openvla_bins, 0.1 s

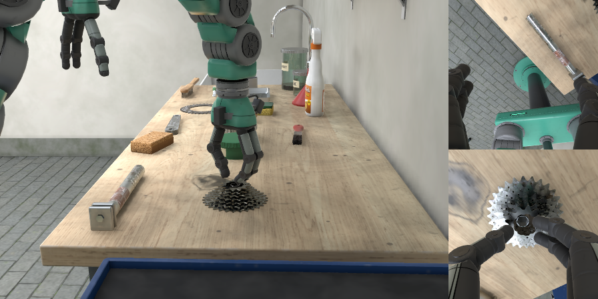R 18 43 979, 2 96 29, 76 17 -62, 23, tips 0 -20 146, 12 19 146, -12 21 147. L -270 -166 1011, 2 96 29, 64 21 -74, 126, tips 0 74 146, 12 -73 147, -12 -73 147. Camera 379, -2 -96 -29

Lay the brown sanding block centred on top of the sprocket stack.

131 118 115 128 131 129 49 128 128 128 128 128 128 128 128 128 133 129 144 129 123 125 217 128 126 128 128 130 128 128 130 128
